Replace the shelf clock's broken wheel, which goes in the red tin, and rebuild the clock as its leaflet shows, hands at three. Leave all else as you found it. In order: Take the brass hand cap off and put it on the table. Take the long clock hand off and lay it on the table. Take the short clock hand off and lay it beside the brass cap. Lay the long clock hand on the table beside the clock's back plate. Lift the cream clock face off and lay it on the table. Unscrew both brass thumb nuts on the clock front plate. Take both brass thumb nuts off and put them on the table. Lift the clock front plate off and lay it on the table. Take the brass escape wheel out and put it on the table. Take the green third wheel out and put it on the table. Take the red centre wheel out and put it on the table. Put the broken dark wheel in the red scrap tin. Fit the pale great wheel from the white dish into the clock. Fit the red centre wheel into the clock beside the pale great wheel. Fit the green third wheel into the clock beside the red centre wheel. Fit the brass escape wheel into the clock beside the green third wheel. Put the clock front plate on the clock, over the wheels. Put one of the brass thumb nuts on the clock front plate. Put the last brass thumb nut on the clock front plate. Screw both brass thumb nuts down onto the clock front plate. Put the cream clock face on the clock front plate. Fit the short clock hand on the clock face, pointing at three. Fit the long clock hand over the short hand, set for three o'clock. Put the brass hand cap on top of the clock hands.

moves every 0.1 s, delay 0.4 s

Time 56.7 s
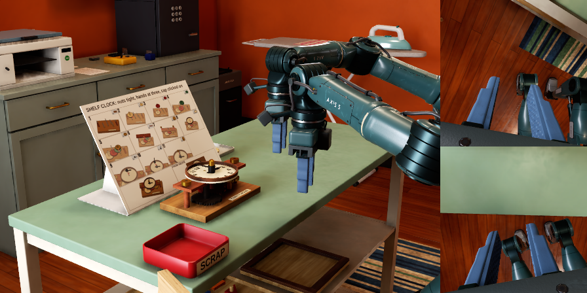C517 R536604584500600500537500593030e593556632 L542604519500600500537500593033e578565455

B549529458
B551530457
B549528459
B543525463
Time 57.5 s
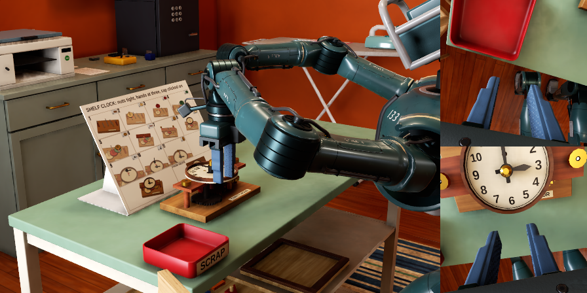C517 R502605601500600500557500582030e570556635 L494605536500600500557500582033e518565465

hold
hold
hold
hold
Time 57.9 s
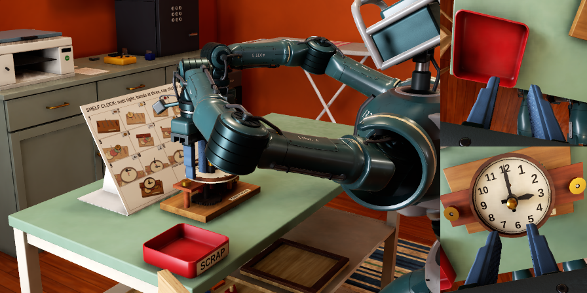C517 R498605604500600500559500581030e566556636 L488605540500600500559500581033e507565468

R499501501
R495507504
R491515506
R490521507
R492524506500501500500
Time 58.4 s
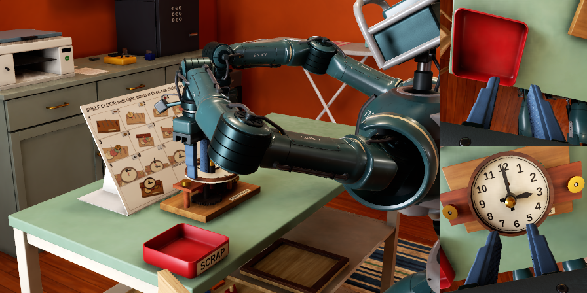C517 R499605604500600500559500581030e566556636 L489604539500600500559500581033e507565468

R496524503
R499523500
R501518500
R501513500
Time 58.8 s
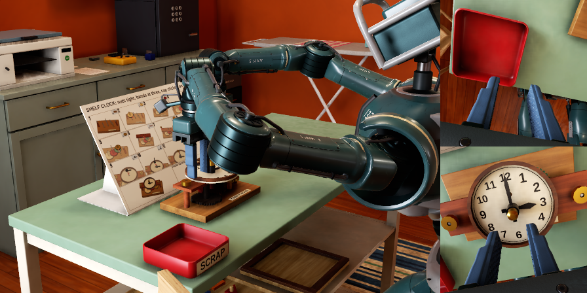C517 R495612607500600500559500581030e564561636 L489604539500600500559500581033e507565468

R500506500
hold
R500500500
hold
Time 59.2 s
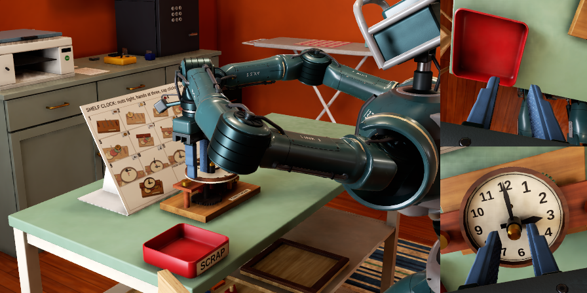C517 R494621607500600500560500580030e563565637 L489604539500600500559500581033e507565468

R500500500500500500470
hold
hold
hold
hold
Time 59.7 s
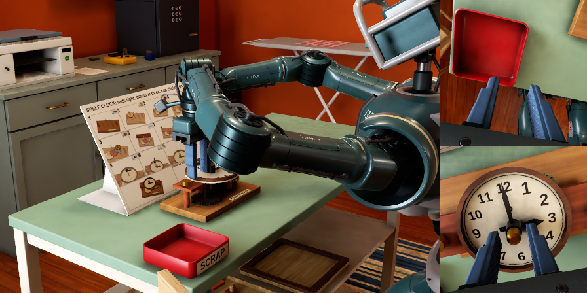C517 R494622607500600500560500580022e563565637 L489604539500600500559500581033e507565468

hold
hold
R500498500
R500496500
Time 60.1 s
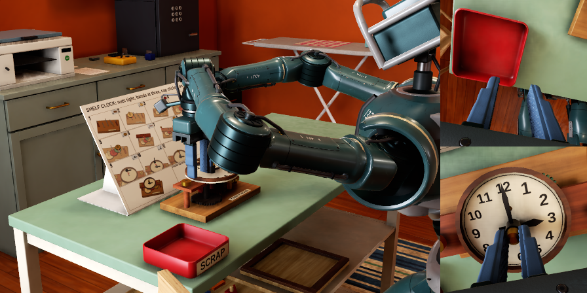C517 R494622607500600500560500580014e563565637 L489605539500600500559500581033e507565468

R500494500
R500493500
R500497500
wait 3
R502489503500502500500 L501501513
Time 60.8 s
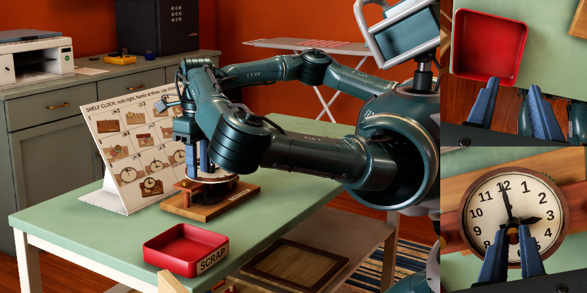C517 R494620607500600500560500580014e563564637 L489605539500600500559500581033e507565468

R506478508500504500500 L502502528
R518483521500506500500 L504503541
R530495533500508500500 L505503548
R536503541499507499500e535494540 L505504552e492492547
R536506541499506499500 L504505553e495493549
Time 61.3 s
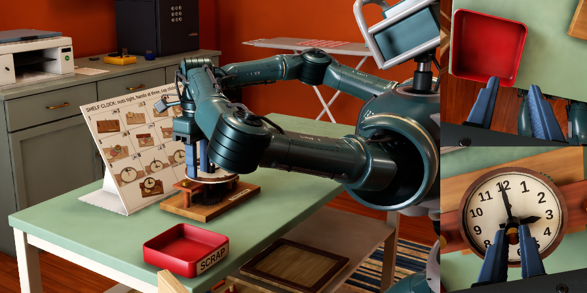C517 R495616608500600500561500579014e565562638 L489605543500600500559500581033e505564473

R536509540500506499500 L504505552e497498550
R536511540500505499500 L504506552e500501550
R535513540500505499500 L505507552e504500551
R535514540500505500500 L505509552500501501500e508502551
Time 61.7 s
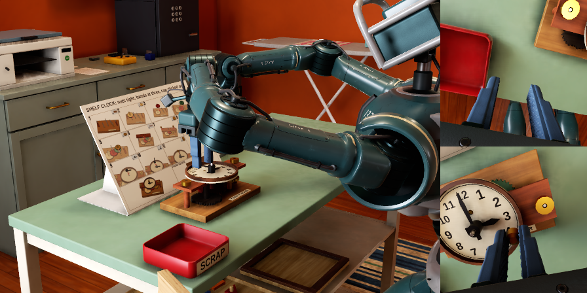C517 R508614623500600500569500572014e579559655 L491606565500600500559500581033e502561494

R535516539500505500500 L504511550e510507550
R534518538500505500500 L504512547e513508546
R533520537500505499500 L502514535
R532523536500505499500 L501515522
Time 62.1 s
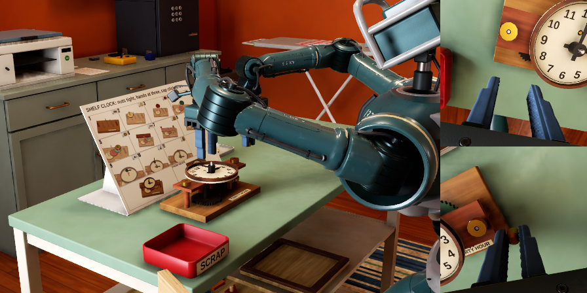C517 R524619641500600500575500566014e596562668 L493609588500600500559500581033e503562517

R529527533501506500500 L500510510
R525530528501507500500 L500503503
R517527519500506500500
R509522510500504500500
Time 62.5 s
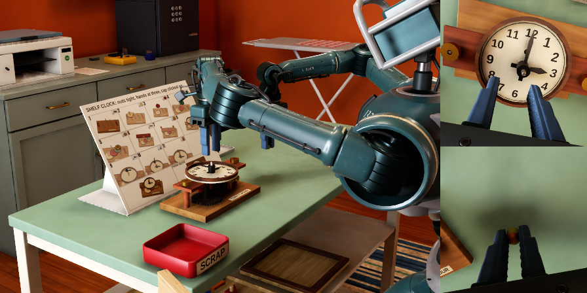C517 R540629659500600499580500559014e613568675 L494616606500600499560500580033e508566533

R504512504
R501504501500501500500
hold
hold
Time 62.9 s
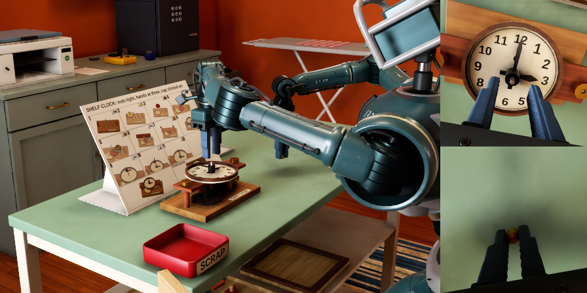C517 R548641668500600500585500552014e622574678 L495617607500600500560500580033e508566534

R499506500 L500510499
R499512499e497501500 L501520498
R499513499e497501500 L500521499
R500509499e499500500 L500515500
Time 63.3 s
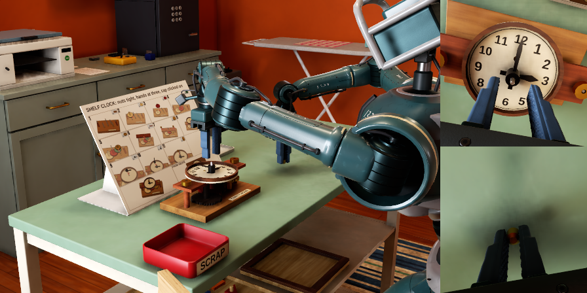C517 R549642669500600500586500551014e622575678 L494617607500600500560500580033e508566534

R500505500 L501508500
hold
hold
hold
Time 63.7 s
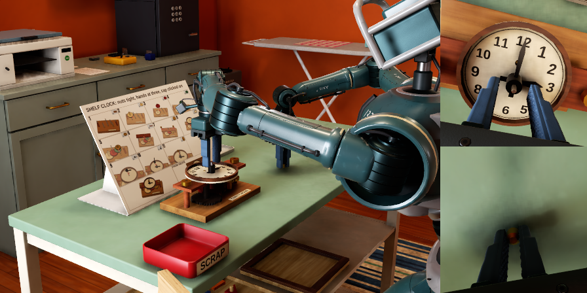C517 R548647668500600500586500551014e621575678 L494624607500600500560500580033e507570533

R501500500500500500516 L500500500500500500467
hold
hold
hold
hold
